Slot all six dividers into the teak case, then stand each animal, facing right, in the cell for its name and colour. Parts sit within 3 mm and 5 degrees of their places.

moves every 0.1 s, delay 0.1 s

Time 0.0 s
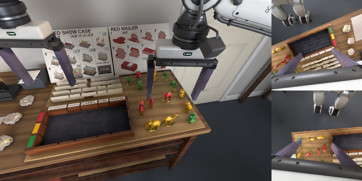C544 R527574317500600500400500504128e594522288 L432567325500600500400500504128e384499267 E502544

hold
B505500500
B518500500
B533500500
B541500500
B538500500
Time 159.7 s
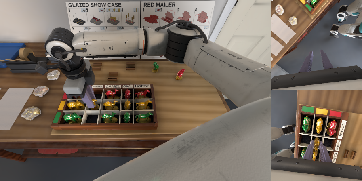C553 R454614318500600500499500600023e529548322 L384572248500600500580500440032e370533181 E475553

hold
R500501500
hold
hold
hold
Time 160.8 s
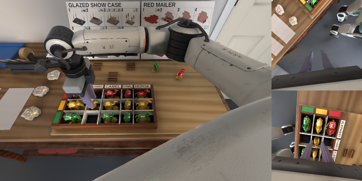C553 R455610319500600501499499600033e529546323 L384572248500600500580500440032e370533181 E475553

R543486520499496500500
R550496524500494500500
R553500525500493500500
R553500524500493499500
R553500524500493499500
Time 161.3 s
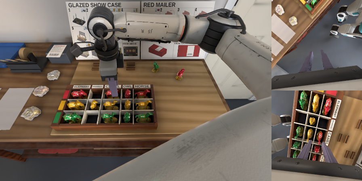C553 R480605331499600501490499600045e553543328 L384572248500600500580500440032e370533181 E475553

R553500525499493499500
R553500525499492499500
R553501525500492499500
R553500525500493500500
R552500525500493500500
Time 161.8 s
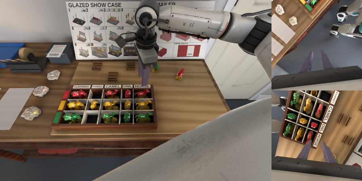C553 R510605344500600500476500597045e579542324 L384572248500600500580500440032e370533181 E475553

R553500525500493499500
R553500525500493499500
R553500525500493499500
R553500525501493499500e526493483
R550501524501494500500e521494485
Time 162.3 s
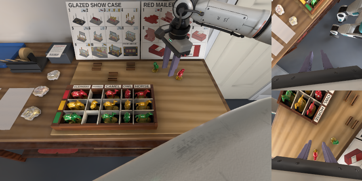C553 R539605358500600500463500593045e598541315 L384572248500600500580500440032e370533181 E475553

R545503522500495500500e516495488
R533506515500497499500e509500492
R519507509e504501497
R508506504
hold
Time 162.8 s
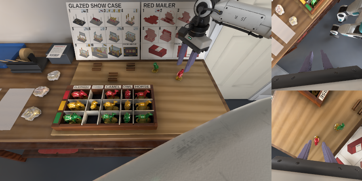C553 R557608366500600500458500591045e606539309 L384572248500600500580500440032e370533181 E475553

hold
hold
R499512499500499500500
R499524499
R499525500
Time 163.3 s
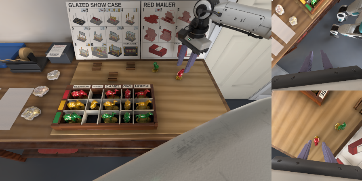C553 R557611366500600500457500590045e606539309 L384572249500600500580500440032e370533181 E475553

R499519500500500500460
R500511500500500500460
R500503500500500500460
R500500500500500500460
R500500500500500500476
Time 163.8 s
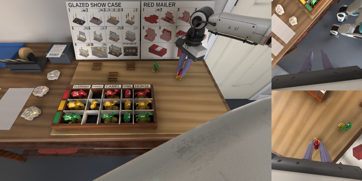C553 R557618366500600500457500590023e605541309 L384572248500600500580500440032e370533181 E475553

hold
R500498500
R500487500
R499473500
R497458499
R491450497
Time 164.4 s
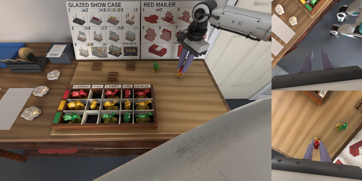C553 R556610366500600500457500590023e605540309 L384572248500600500580500440032e370533181 E475553

R472462490500502500500
R451481484500505500500
R441494481500507500500
R440498481500508500500
R441500480499508500500
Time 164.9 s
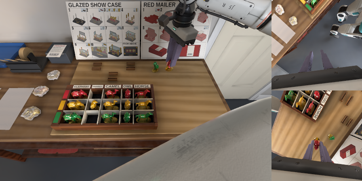C553 R535596359501600501464500593023e598537315 L384572248500600500580500440032e370533181 E475553

R440500480499508501500e463500518
R439500480500508501500
R440500480500508501500
R440501481500508501500
R440500481500509501500
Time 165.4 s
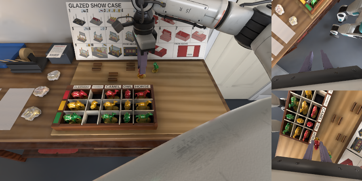C553 R502597348501600500479500598023e575539325 L384572248500600500580500440032e370533181 E475553

R440500480500509500500
R441500480500508500500
R441500481501508501500
R441502481501507501500
R446509483500505501500
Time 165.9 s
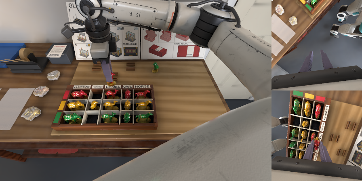C553 R469597338501600500495500600023e545539327 L384572248500600500580500440032e370533181 E475553

R455517486500503501500
R475522492
R493521498
R501513501
R501505501
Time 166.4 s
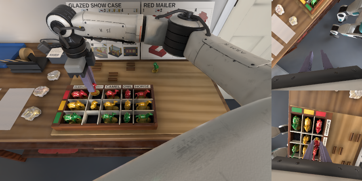C553 R453606333500600500499500600023e527542323 L384572248500600500580500440032e370533181 E475553

hold
hold
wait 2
R501507499
R502515499
R501520499
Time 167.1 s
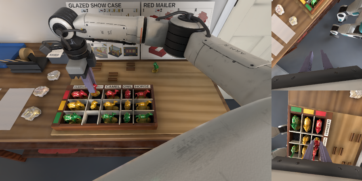C553 R454608333500600500499500600023e528543323 L384572248500600500580500440032e370533181 E475553

R500518500
R500514500
R500509500501500500510
R500505500
hold
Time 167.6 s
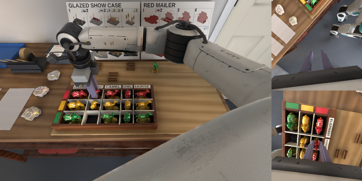C553 R454616332500600500499500600023e528547322 L384572248500600500580500440032e370533181 E475553

hold
hold
hold
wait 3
R500488500
R502477501
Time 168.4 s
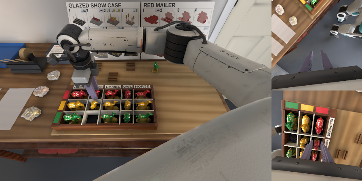C553 R454617332500600500499500600033e528548322 L384572248500600500580500440032e370533181 E475553

R514473509500498500500
R528477519499496500511
R539486527499494500500
R546496531500491500500
R548500532500489500500
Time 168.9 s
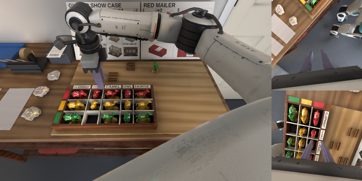C553 R465605340500600500493500600042e539542326 L384572248500600500580500440032e370533181 E475553

R548500532500488500500
R548500532500489499500
R548500533500489499500
R548500533500489500500
R549500533500489500500
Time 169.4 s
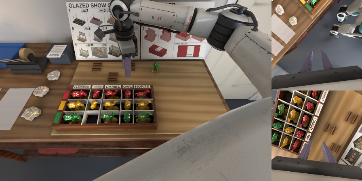C553 R491605357500600500472500596044e560541328 L384572248500600500580500440032e370533181 E475553

R549500533500489499500
R548500532500489499500
R546501531500490500500
R542503528501492500500
R530506520501495499500
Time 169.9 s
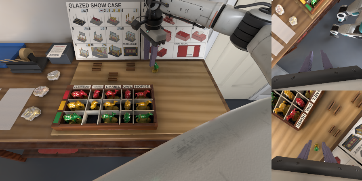C553 R518605375499600499454500589044e574540325 L384572248500600500580500440032e370533181 E475553

R518508512
R508506506
hold
hold
hold
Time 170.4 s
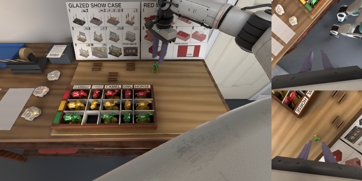C553 R527608381500600500450500586044e577541325 L384572248500600500580500440032e370533181 E475553

hold
R499512500500499500500
R498524499
R499525499
R500519500500500500460
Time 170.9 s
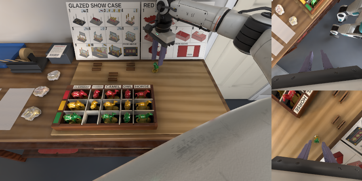C553 R527613381500600500449500586044e576543325 L384572248500600500580500440032e370533181 E475553

R500510500500500500460
R500503500500500500460
hold
R500500500500500501460
R500500500500500501476
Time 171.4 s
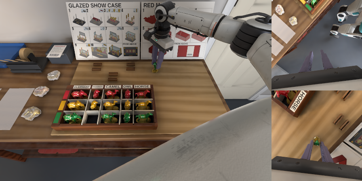C553 R527618381501600500449500586024e576545325 L384572248500600500580500440032e370533181 E475553

R500498500500500500500
R500489500
R500476500
R499460499
R496452496500498500500
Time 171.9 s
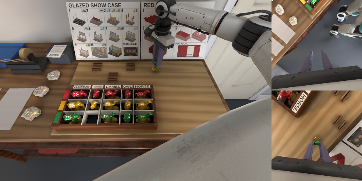C553 R527613381500600500449500586023e577543324 L384572248500600500580500440032e370533181 E475553

R484461483500490500500
R471477470499480500500
R468491466499472499500
R469497468500468500500
R471500469500466500500
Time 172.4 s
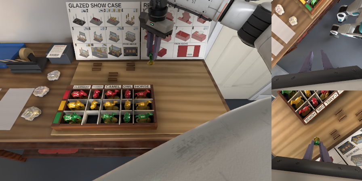C553 R516597370500600500428500569023e576537325 L384572248500600500580500440032e370533181 E475553

R471501469499466500500
R470501469499466500500e487499503
R471500469499466500500e486497503
R471499469500466500500
R471500469500466500500
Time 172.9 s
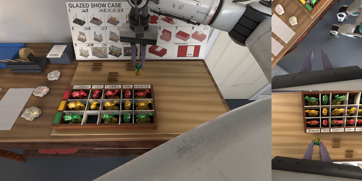C553 R500597353500600500401500511023e570537327 L384572249500600500580500440032e370533181 E475553

R470500470500467500500
R470500470499467500500
R471500469499466500500
R471500469500466501500
R471500469500466501500
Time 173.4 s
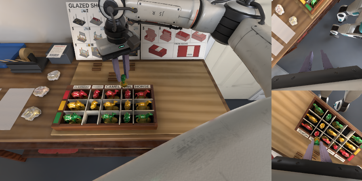C553 R484597336501600500415501448023e558537328 L384572248500600500580500440032e370533181 E475553

R471500469500466500500
R471500469500466500500
R471500469499466500500
R470500469499467500500
R469501468500468501500
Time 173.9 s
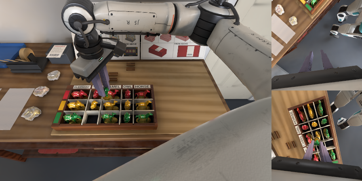C553 R468597319501600500464500407023e542537327 L384572248500600500580500440032e370533181 E475553

R470510469500476501500
R474519472500486501500
R484522484
R495520495500499500500
R500511500
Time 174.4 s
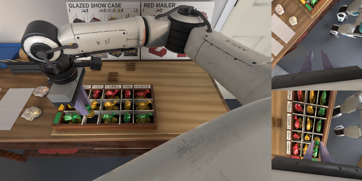C553 R454604305500600500501500400023e527540323 L384572249500600500580500440032e370533181 E475553

hold
R500500500
hold
R500501500
R500508499
R500515498500499500500
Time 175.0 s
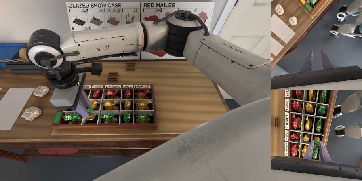C553 R454607305500600500500500400023e526542322 L384572248500600500580500440032e370533181 E475553

R500518499
R500518500
R500515500
R500510500500500500510
hold
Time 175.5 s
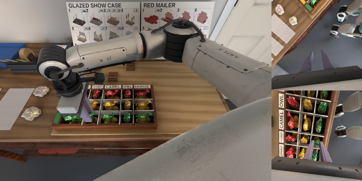C553 R454616304500600500501500400023e526546322 L384572248500600500580500440032e370533181 E475553

hold
hold
hold
hold
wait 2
R500489500
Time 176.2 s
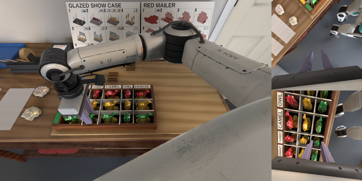C553 R454617304500600500501500400033e526546322 L384572248500600500580500440032e370533181 E475553

R501476500
R504462498
R508453495
R514451493
R517455491500500500540
